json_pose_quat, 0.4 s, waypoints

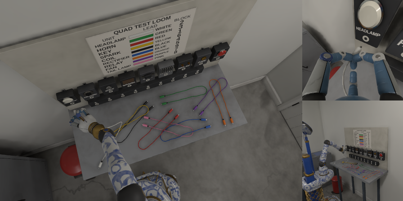R 642 220 181, 70 57 -43, 33 -79 -52, 0, tips 0 -8 134, 5 4 131, -7 7 134. Base. Camera 265 -72 1225, 30 -10 -95, -32 -95 0
{"arm": {"position": [0.642, 0.220, 0.181], "rotation": [0.321, -0.844, -0.030, -0.428], "gripper": 0.000, "thumb": [0.000, -0.008, 0.134], "index": [0.005, 0.004, 0.131], "middle": [-0.007, 0.007, 0.134]}, "base": [0.000, 0.000, 0.000]}

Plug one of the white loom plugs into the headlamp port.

{"arm": {"position": [0.660, 0.222, 0.184], "rotation": [0.327, -0.848, -0.029, -0.417], "gripper": 0.006, "thumb": [0.000, 0.007, 0.122], "index": [-0.010, -0.006, 0.118], "middle": [0.012, -0.007, 0.116]}}
